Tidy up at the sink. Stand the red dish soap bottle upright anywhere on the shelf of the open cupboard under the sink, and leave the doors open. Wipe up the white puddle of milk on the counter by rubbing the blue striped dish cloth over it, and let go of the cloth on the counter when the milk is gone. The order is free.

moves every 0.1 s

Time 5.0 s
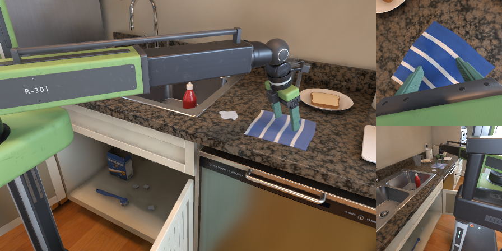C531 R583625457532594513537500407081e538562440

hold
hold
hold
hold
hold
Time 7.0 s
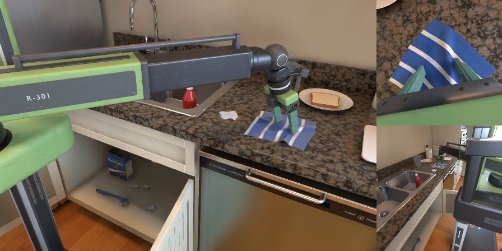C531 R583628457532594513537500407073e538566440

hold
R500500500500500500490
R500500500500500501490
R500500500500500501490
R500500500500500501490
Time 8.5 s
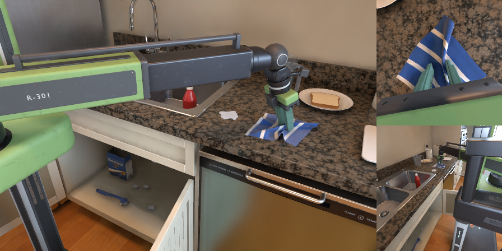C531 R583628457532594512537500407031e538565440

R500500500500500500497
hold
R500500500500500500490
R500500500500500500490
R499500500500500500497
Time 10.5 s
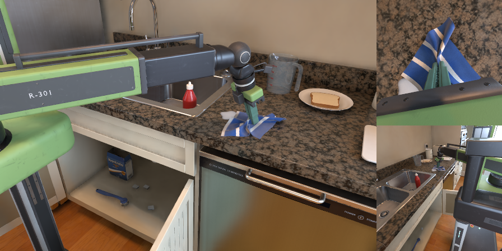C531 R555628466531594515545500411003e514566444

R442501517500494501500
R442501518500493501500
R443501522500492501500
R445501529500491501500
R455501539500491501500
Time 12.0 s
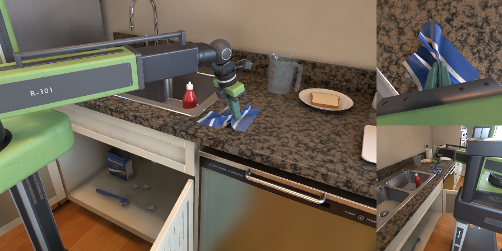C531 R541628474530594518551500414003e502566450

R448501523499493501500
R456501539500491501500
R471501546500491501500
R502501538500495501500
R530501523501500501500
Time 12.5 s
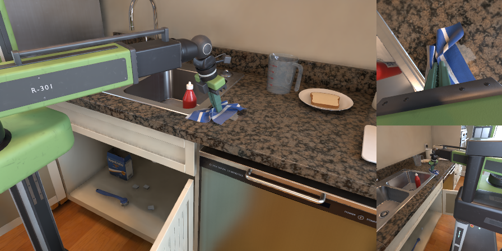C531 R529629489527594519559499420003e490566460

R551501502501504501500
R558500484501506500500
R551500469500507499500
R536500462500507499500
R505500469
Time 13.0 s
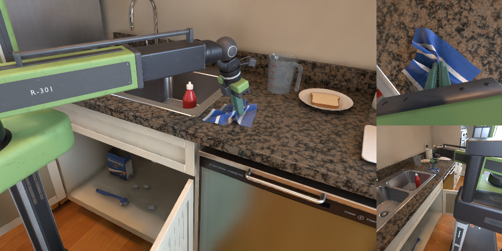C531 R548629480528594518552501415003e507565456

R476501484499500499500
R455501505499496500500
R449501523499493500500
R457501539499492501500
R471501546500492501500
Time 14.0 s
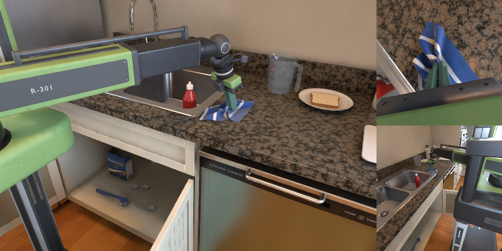C531 R544629490527594519556501417003e504566464

R554500462500508499500
R550500460500508499500
R548500460500508499500
R547500460499508499500
R547500460499508499500
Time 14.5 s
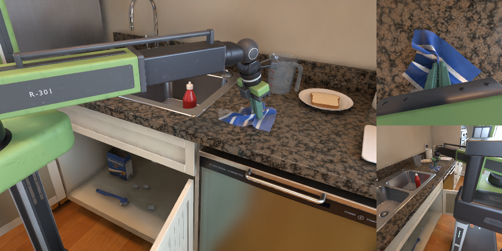C531 R563629475529594517547501412003e522565452

R547500459499508499500
R546500460500508499500
R539500466500506499500
R530500474500505499500
R518500484
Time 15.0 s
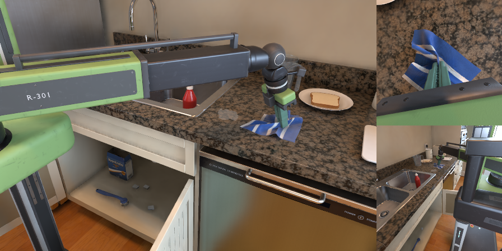C531 R582628458531594513537501407003e537565441

hold
hold
hold
hold
R501500500500501499527
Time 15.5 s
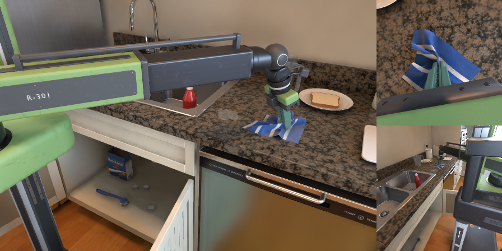C531 R583628457532594513537500407003e538565440

R501499500500501498540
R501498500501500497540
R500498500501500497536
R500498500
hold
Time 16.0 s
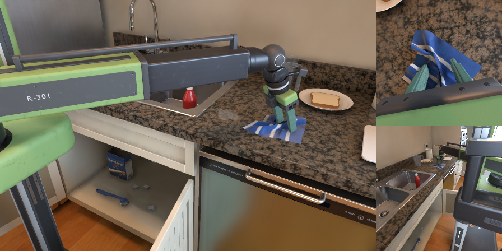C531 R583628457535593513536500407055e536566439

hold
hold
R500494500e501494500
R501486500e501486500
R500476500e499478500
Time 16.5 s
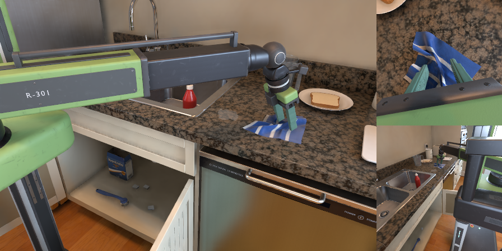C531 R583625457535593513536500407055e536564439

R500470500e498474499
R500468500e497473499
R500470500e500473500
R500477500e503476501
hold
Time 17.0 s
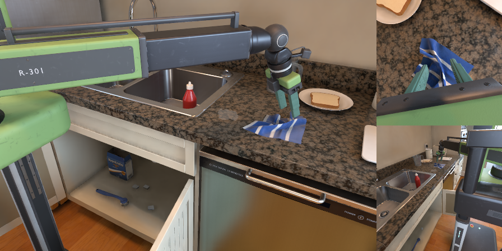C531 R583613457535593513536500407055e536552439

hold
hold
hold
hold
R492500508500499500503
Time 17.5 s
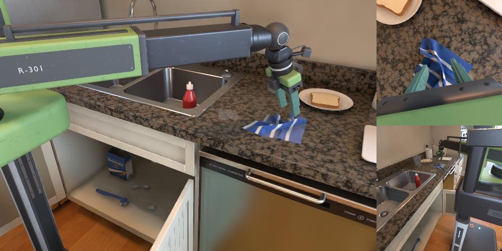C531 R583613457535593513536500407056e536551439

R483500516500497500506
R471500528500495501500
R463500536500493501503
R457500542500492501500
R454500545500491501504
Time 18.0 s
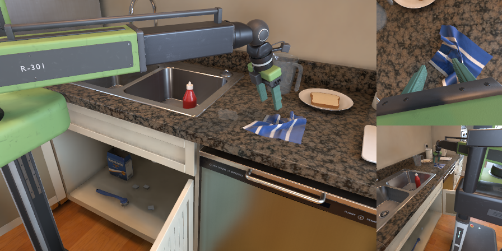C531 R569613472533593516544500410068e526551448

R453500546500491501500
R453500545500491501504
R453500545500491501500
R452500545500491501503
R452500545500491501500
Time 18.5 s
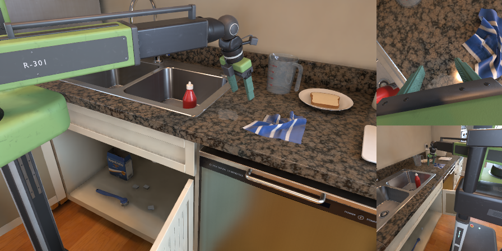C531 R548613492530593520556500417075e509551463

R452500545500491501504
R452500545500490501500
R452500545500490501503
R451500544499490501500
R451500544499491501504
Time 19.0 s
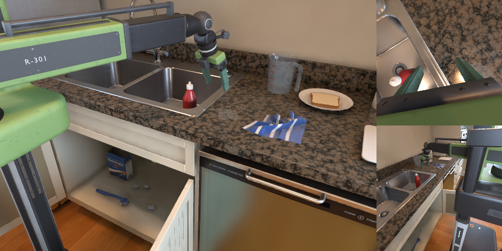C531 R526614512526594523567499426086e492551478

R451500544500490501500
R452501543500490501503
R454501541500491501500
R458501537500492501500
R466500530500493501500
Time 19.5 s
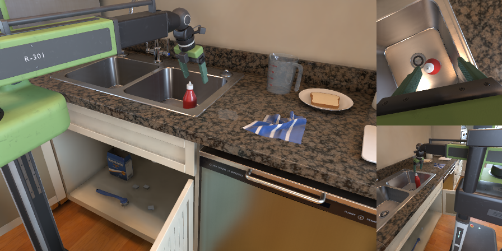C531 R506614530522594526577499436089e476551492

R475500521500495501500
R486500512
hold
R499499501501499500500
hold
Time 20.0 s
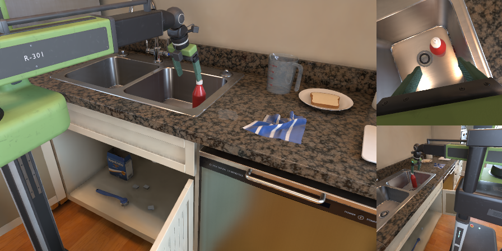C531 R501614534521594527579500439089e472551497

hold
R500500500
hold
R502500502
R507500509
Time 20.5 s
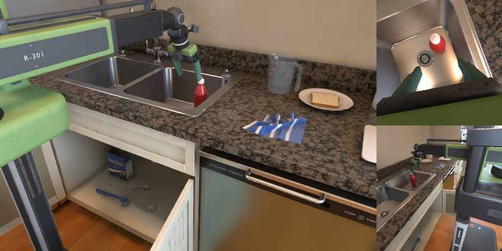C531 R502614535521594527579500439089e472551496

R514500517
R519500524
R522500528
R523500529
R522500528
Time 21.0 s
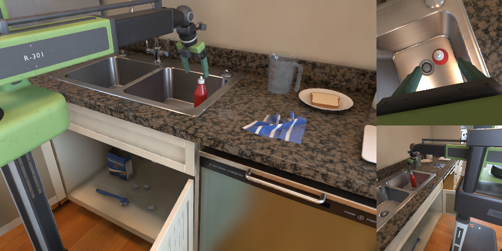C531 R510614546521594527579500439089e480551506

R519500524
R514499518
R508499511
hold
hold
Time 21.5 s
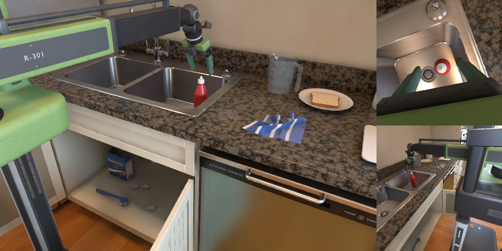C531 R515614552521594527579500439089e485551514

hold
R500501499
R500505499e500505500
R500512500e501512501
R500521500e501519502
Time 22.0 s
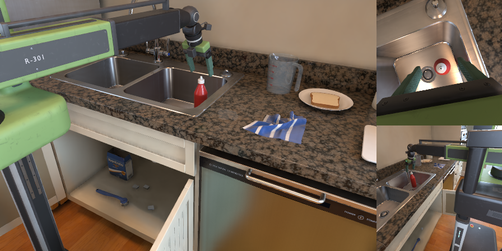C531 R515616552521594527579500439089e485552514

R500529500e502525503
R500535500e504527505
R500533500e503528504
R501533500e502527502
R500532500e501527501
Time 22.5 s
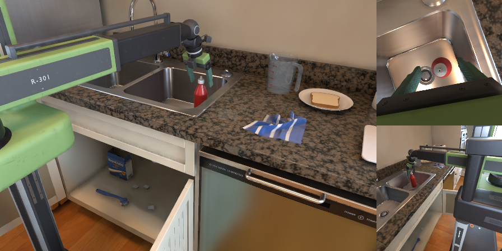C531 R515629552520594526579500439089e486564514

R500532500e501527501
R500532500e501527501
R500532500e501527501
R500528500e499527499
R500522500e498523497
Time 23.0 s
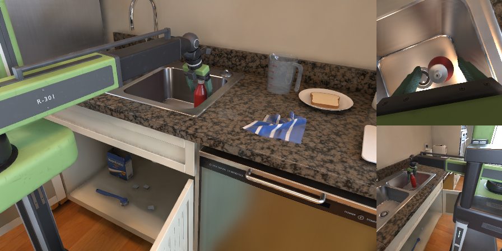C531 R515641552520594527579500439089e486577514

hold
hold
hold
hold
hold
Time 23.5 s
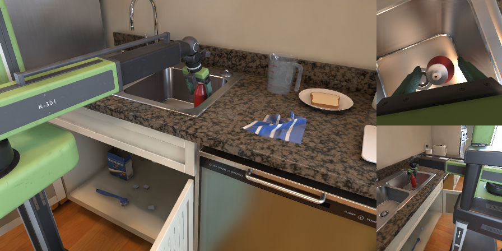C531 R515643552521594527579500439089e485580514

R500501499500500500489
R500501498499500500479
hold
R499500499
R499499500
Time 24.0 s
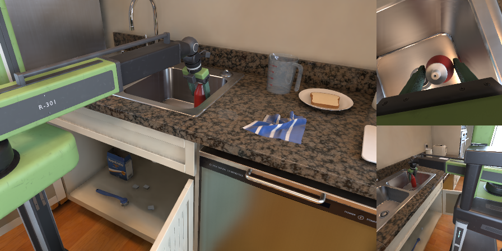C531 R515644551521594527579500439068e485581514

R499499500500500501486
hold
hold
hold
hold
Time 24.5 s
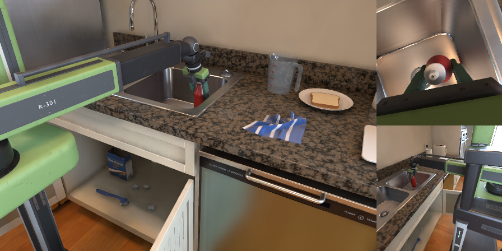C531 R514643551520594527579500439056e485580514

hold
hold
R500497500
R500493500e500493500
R500487500e500487500
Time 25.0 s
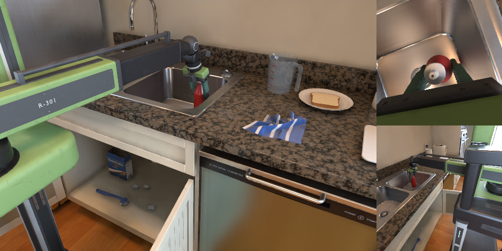C531 R514642552520594527579500439056e485579514

R500480500e499481499
R500472499e498476497
R500466499e496473495
R500463499e495472494
R500465499e497473497
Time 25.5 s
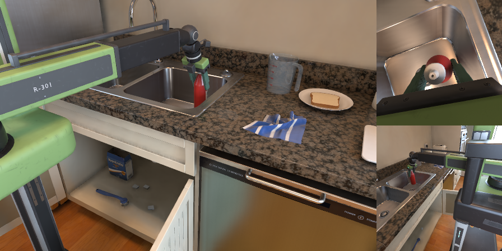C531 R514631551521594528579500439056e485569513

R500465500e498473498
R500466500e499473499
R500467500e499473499
R500466499498500501500e498473499
R500466499e498473498
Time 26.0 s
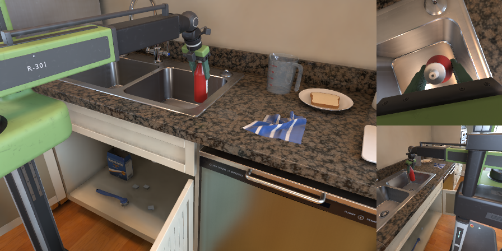C531 R515618551522594528579500439056e485557513

R500466499e499473499
R500466500e499473499
R500466500e499473499
R500466500e499473499
R499466500e499473499
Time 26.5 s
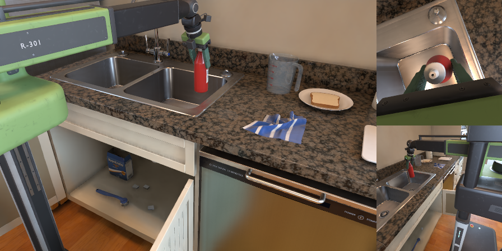C531 R515606551522593528579500439056e484544513

R500466499e499473499
R500467499e500473499
R500470499e501473501
R500475500e503475503
R500483500e502483503
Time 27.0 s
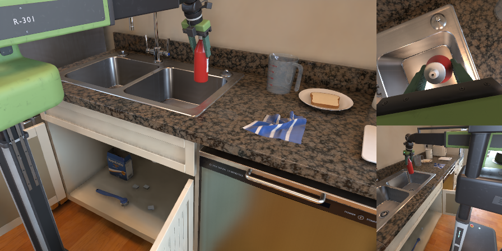C531 R515594551521594527579500439056e485532513

R500491500
hold
hold
hold
hold
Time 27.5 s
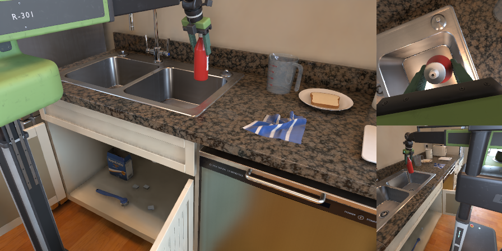C531 R515593552521594527579500439056e485529514

hold
hold
hold
hold
hold
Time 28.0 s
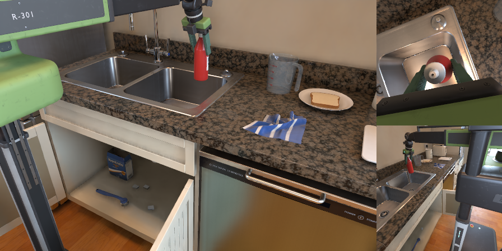C531 R515593552521594527579500439056e485529514

hold
hold
hold
hold
hold
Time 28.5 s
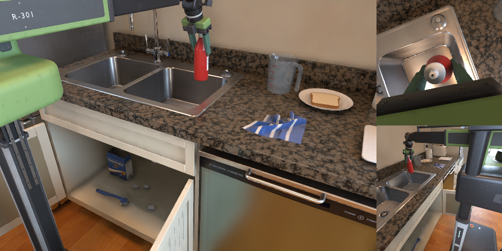C531 R515593552521594527579500439056e485529514

hold
hold
hold
R495499493501494500500
R489499485501487500500
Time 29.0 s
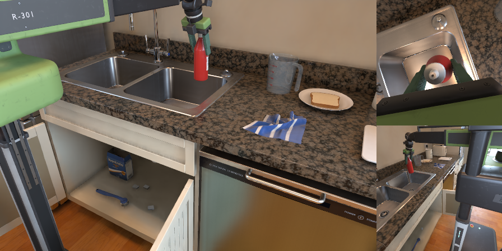C531 R514593551520594528581500442056e485529513

R481499474502479501500
R475499465502473501500
R470499457502469502500
R467499452502467502500
R466498448501466502500
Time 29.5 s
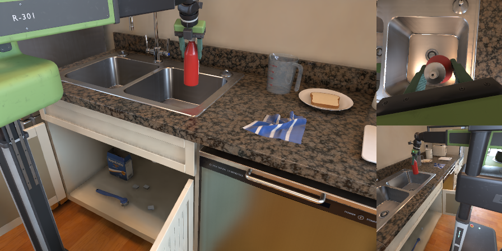C531 R502592534504593536598503481056e483530494

R465498446501467502500
R466499444500468502500
R467499442500470503500
R469499441500471503500
R471499440500473503500
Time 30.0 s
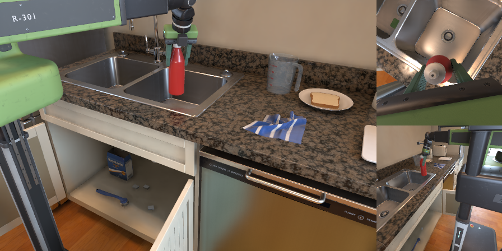C531 R487592509484593534596506528056e479529471

R473499440499473503500
R475500439499474503500
R477500438499475502500
R478499437499476502500
R480499436498476502500
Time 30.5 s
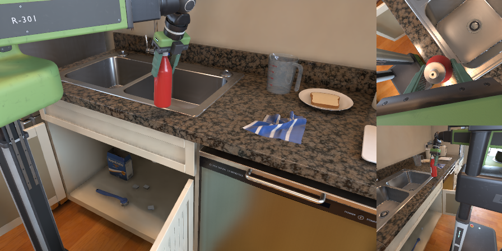C531 R476591482470592525578508562056e476530452

R482499435497476502500
R485500435497477502500
R487499435497478502500
R489499438497479502500
R491499443498481502500
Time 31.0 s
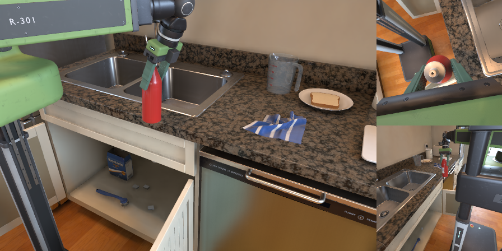C531 R470591454462592512553511584056e474529435

R494499454498485502500
R496499467498489501500
R498500481
hold
hold
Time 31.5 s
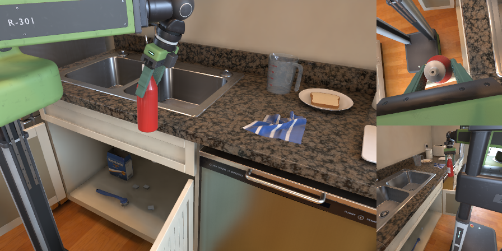C531 R468591443460592505542513590056e472529428

hold
R501500500499500501500
hold
hold
hold
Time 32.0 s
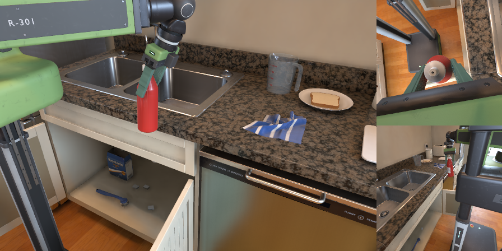C531 R468591443459591505542514590056e473530428

hold
hold
R500503500e500504500
R500509500e500510500
R500515500e500516500
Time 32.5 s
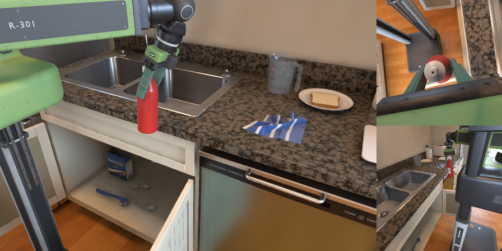C531 R468593443459591505542514590056e473531428

R500521500e499521499
R500526499e498524499
R500531499e497527500
R500533499e497527501
R500532500e498527501
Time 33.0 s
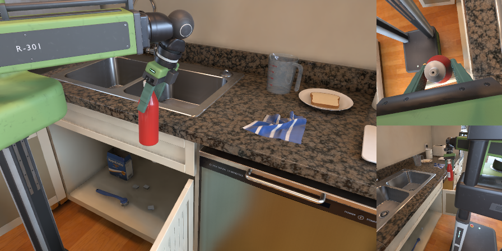C531 R468604443461592504542514590056e472542428

R500532500e500527501
R500532500e500527501
R500531500e500527500
R500531500e500527500
R500531499e501527500
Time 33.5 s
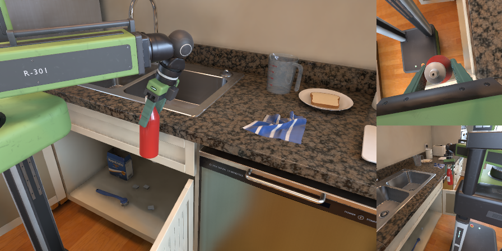C531 R468617443461592504542514590056e472554428

R500532499e500527501
R500532499e500527501
R500532500e500527501
R500531500e500527500
R500531500e500527500
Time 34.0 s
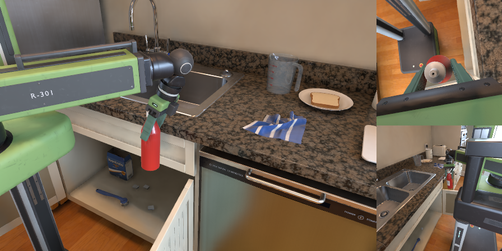C531 R468629443461592504542514590056e472567428

R500532500e500527500
R500531500e500527500
R500531499e500527500
R500531499e501527500
R500531499e500527500
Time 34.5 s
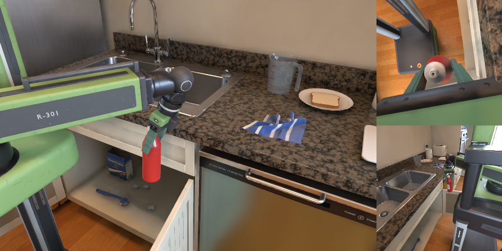C531 R468642443461592504542514590056e472579428

R500529500e501527500
R500525500e503527499
R500519500e503521499
R500512500e501514500
hold
